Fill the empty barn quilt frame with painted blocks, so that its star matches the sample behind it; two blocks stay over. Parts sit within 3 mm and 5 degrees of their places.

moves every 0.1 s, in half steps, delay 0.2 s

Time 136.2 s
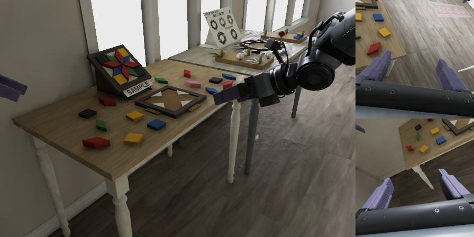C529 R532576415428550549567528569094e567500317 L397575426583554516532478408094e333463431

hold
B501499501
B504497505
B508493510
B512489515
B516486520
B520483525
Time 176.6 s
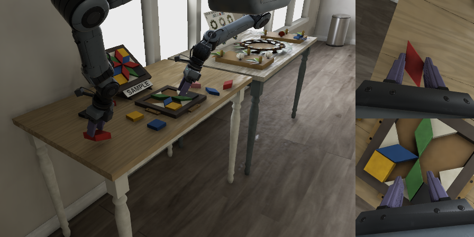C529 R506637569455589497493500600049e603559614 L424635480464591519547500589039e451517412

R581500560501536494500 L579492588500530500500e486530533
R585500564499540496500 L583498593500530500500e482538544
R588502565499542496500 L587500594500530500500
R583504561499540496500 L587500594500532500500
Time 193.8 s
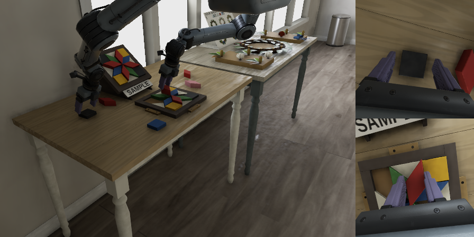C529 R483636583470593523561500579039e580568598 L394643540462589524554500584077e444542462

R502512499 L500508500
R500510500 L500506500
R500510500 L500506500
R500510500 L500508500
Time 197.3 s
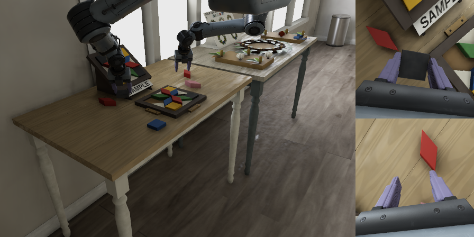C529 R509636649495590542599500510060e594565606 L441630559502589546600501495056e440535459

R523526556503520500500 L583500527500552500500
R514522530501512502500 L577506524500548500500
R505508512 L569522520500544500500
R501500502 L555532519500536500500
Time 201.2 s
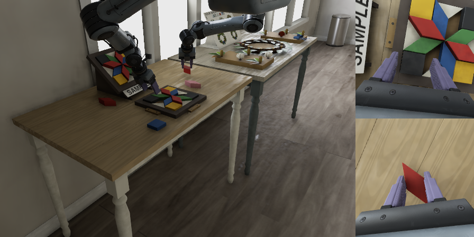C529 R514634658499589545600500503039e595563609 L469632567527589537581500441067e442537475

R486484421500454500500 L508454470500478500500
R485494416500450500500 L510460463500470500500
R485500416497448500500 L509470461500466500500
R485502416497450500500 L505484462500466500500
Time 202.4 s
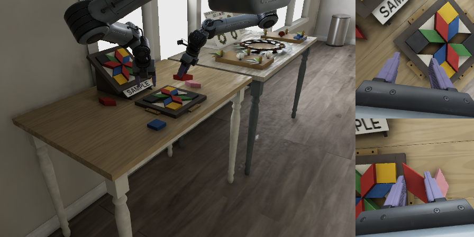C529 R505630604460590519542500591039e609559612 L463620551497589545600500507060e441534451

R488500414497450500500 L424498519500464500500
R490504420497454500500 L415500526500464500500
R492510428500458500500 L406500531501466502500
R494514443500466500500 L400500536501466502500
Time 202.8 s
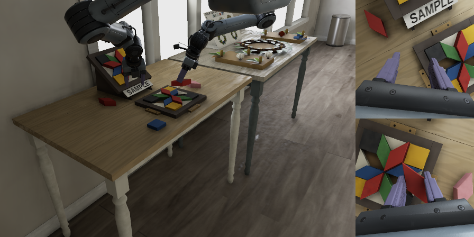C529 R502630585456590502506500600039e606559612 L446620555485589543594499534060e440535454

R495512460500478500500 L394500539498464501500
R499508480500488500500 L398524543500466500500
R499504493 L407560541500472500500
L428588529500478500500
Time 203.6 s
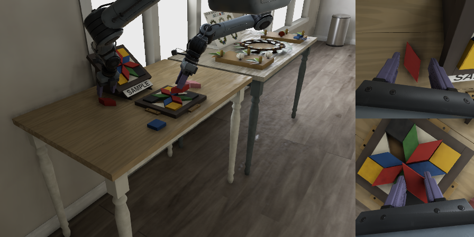C529 R501633576456590494487500599039e603561612 L412640569469589534574500567060e446543479

hold
hold
hold
hold
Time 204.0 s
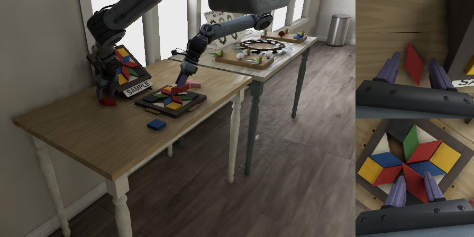C529 R501633576456590494487500599039e603561612 L411640569469589534574500567060e447543478

L501502502
hold
hold
hold
hold
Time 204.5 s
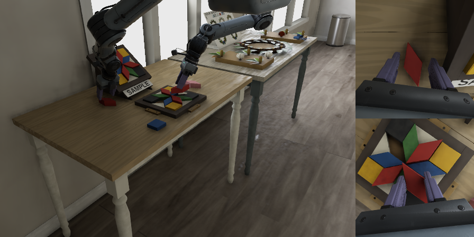C529 R501633576456590494487500599039e603561612 L411641569469589534574500567060e447544479

hold
R500504500500498500500 L500502500
R500508500 L500504500
R500510500 L502506499
R500510500
R500512500 L500504500
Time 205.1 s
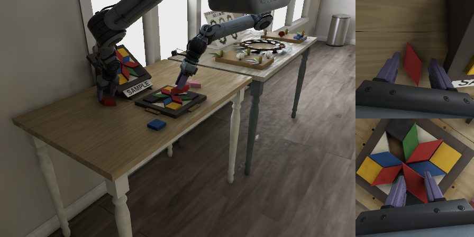C529 R501634576456590494486500599039e603561611 L412641569469589534574500567060e447544479

R500512500 L498504501
R500510500 L500504500
R500510500 L499504498
R500510500 L499504498
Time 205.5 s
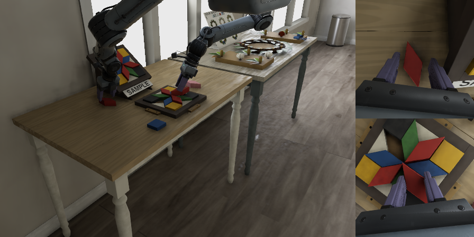C529 R501637576456590494486500599039e602561611 L412642569469589534574500567060e447544479

R500510500 L500504500
R501512502 L501504502
R501512502 L501504502
R500510500 L500504500
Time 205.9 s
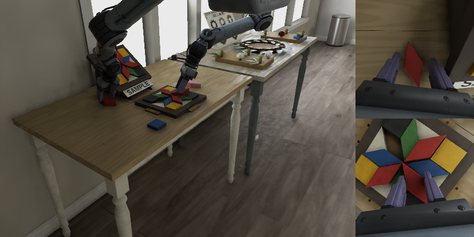C529 R501639576456590494486500599039e602562610 L411643569469589534574500567060e448545480

R500510500
L500502500
hold
hold
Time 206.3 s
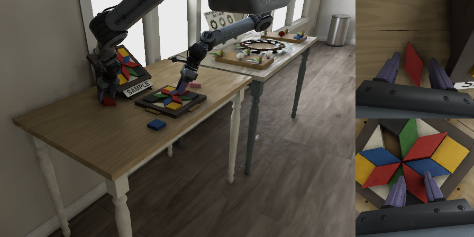C529 R501641576456590494486500599039e602562610 L411644569469589534574500567060e448545480

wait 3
L499500498
hold
hold
R500502500500500500515 L500498500500500500469
R500502500500500500510
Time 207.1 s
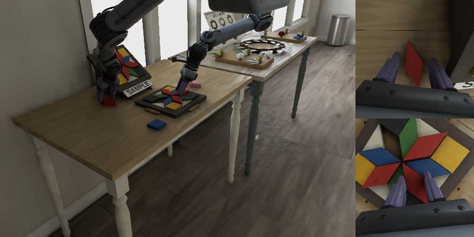C529 R501641576456590494486500599039e602562610 L411644569469589534574500567060e448545480

hold
hold
R499500498
L500500500
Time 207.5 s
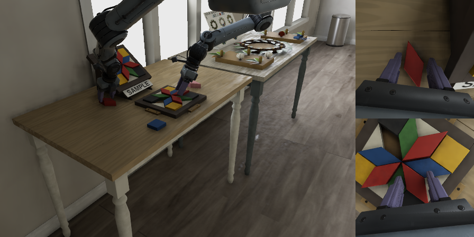C529 R501641576456590494486500599049e602562610 L411644569469589534574500567040e448545480

hold
R500488500 L500488500
R500472500e504498502 L500468500
R506468508500504500500e511496504 L509454495500498500500
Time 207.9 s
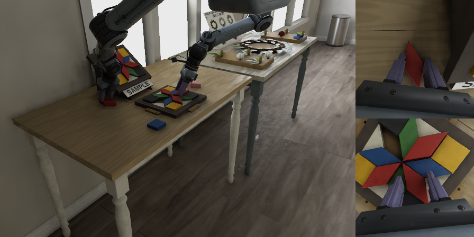C529 R501640576456590494486500599049e602562610 L411643568469589534574500567039e447544479

R518476519499510498540e522492508 L525452489500494500500
R538488533500518497540 L553454479500488500500
R555496548500528497540 L578454471500482500500
R572494558500536497540 L595454465500478500500e499502462
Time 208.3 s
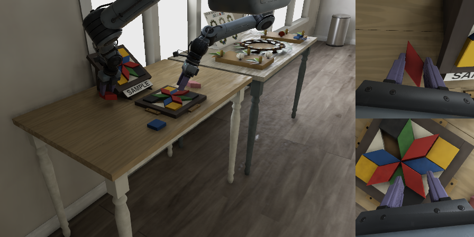C529 R505635580456590497494500600049e607560612 L417632566467589532571500571039e444542472

R580484568500540497540 L607456460499474498500
R584472576502544499500 L607464463499472498500
R584466576499544498500 L605482467499472498500
R582464570499542498500 L598494470500472500500
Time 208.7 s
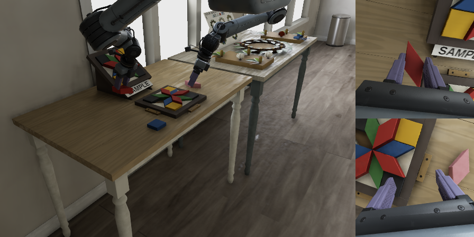C529 R522631594459591510523500597094e623551615 L439623558462589526557500583039e446545466

R573466562500538497500 L590500477498472501500
R553476544500528497500 L573498494500478500500e592590530
R529488525500514500500 L547500500500484500500e625604503
R515494511500508500500 L529506491497486500500e623590488
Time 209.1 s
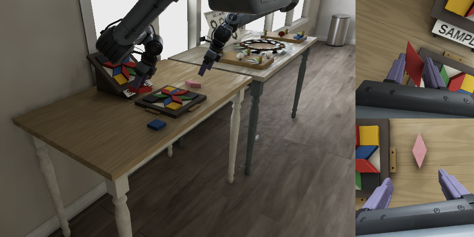C529 R537624607464591520549500587094e635539619 L458621553458588520540499592039e459560470

R512496508500506497500 L527508485497486500500e599558490
R509496511500506500500 L526502494498486501500e573538497
R506496508500504500500 L534502503501482502500e568530503
L545502507500476500500e565524509
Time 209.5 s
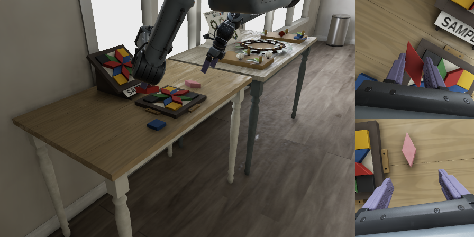C529 R540623610465591522554500584094e636536620 L464622552456589514530500595039e482574468

R500500500 L543500511500474500500e551516515
R498500501 L537500516500474500500e529506520
L526500522500472500500e515502527
L522502526500472500500
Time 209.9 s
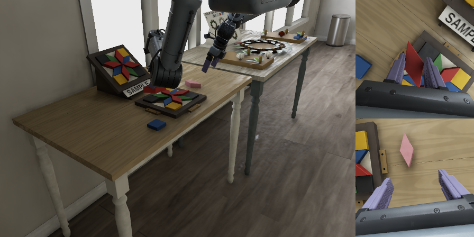C529 R541623610466591522554500584094e637536620 L473622554454589505512500599039e493578471

L516514528500476500500
L513532528500480500500
L508546522500484500500
L506548516500488500500
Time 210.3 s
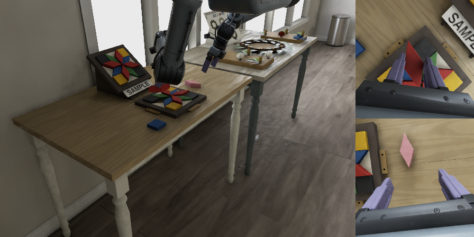C529 R541623610466591522554500584094e636536620 L477626560454589496493500600039e493577480

L502532509502494499500
L501512502502498499500
hold
hold
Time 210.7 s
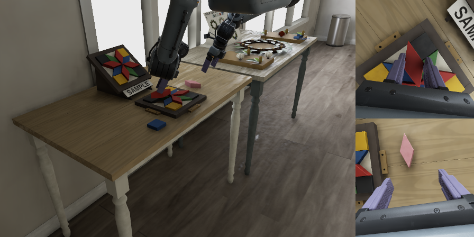C529 R541623610466591522554500584094e636536620 L478633562454589494487500599039e489574484

hold
L498502501500498500500
L501504502
L501506502500498500500
L500508500
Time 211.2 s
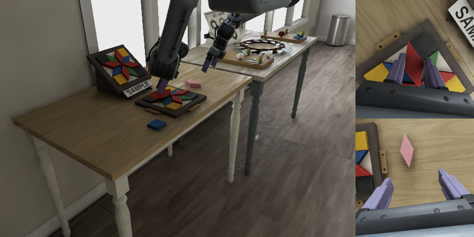C529 R541623610466591522554500584094e636536620 L478633562454589493486500599039e489574484

L500510500
L500512500
L500512500
L500510500
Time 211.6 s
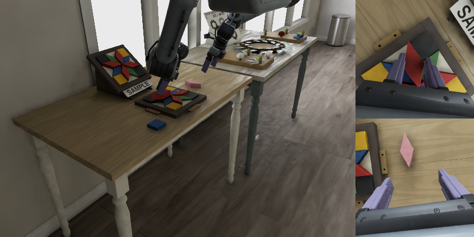C529 R541623610466591522554500584094e636536620 L478635562454589493485500599039e488574485

L500510500
L500512500
L500512500
L500510500
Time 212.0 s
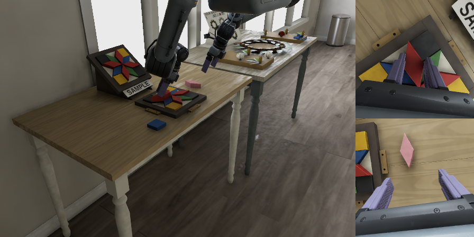C529 R541623610466591522554500584094e636536620 L478637562454589493485500599039e486573485

L500510500
L499510498
L499510498
hold
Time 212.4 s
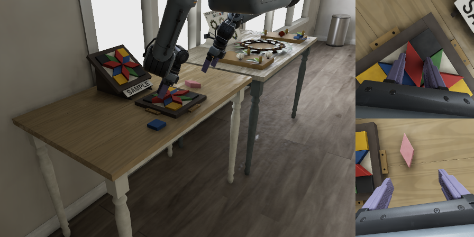C529 R541623610466591522554500584094e636536620 L478640562455589493485500599039e485572486

hold
L502502499500500500514
L502502499500500500510
hold
hold
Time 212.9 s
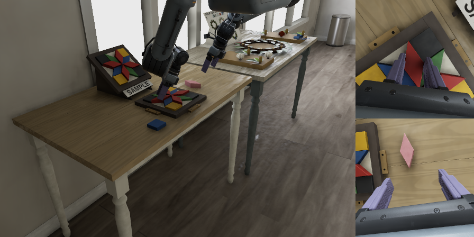C529 R541623610466591522554500584094e636536620 L478641562454589493485500599039e485572486

hold
hold
hold
L501488502
L501470502
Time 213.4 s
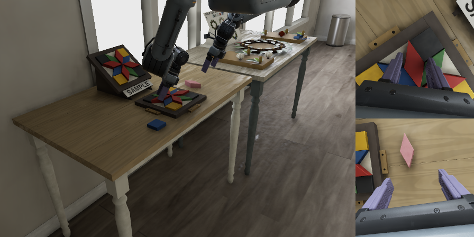C529 R541623610466591522554500584094e636536620 L478641562454589493485500599049e485572486

L504468489
L510476471500500500540
L518470446500500500540
L525450424500500500540
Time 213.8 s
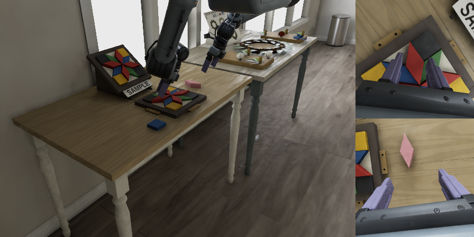C529 R541623610466591522554500584094e637536620 L479635559455589493486500599049e489575481

L529446410498500501540
L531452406498500501537
L523454428
L514450457e529502457
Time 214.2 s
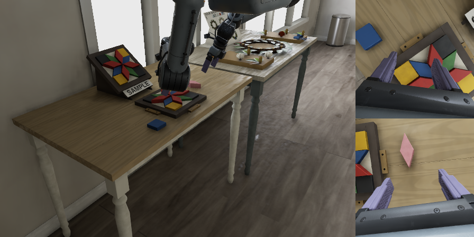C529 R541623610466592522554500584094e637536620 L485624541455589494486500599086e501580462

L509446477e479494465
L507460484e449488470
L501482489e464492485
hold
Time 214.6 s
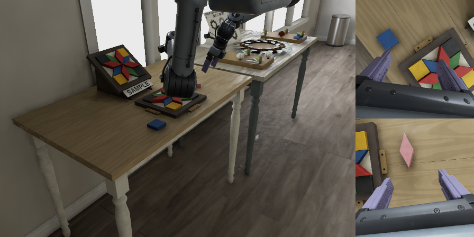C529 R541623610466591522554500584094e637536620 L488614534455589493486500599094e499579453

hold
hold
hold
hold
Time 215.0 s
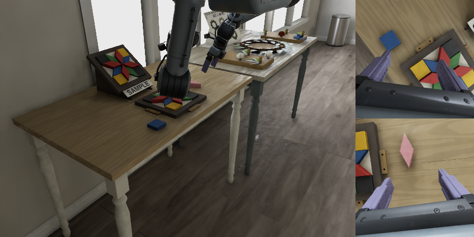C529 R541623610466591522554500584094e637536620 L488613534454589493486500599094e498579453

hold
hold
hold
hold
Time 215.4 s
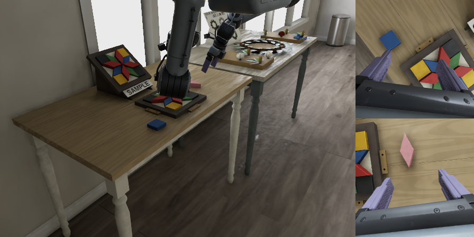C529 R541623610466591522554500584094e636536620 L488613534454589493486500599094e498579453

hold
hold
hold
hold
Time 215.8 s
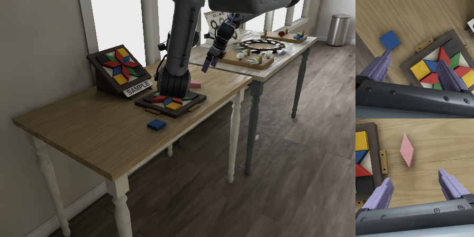C529 R541623610466591522554500584094e636536620 L488613534454589493486500599094e498579453

done
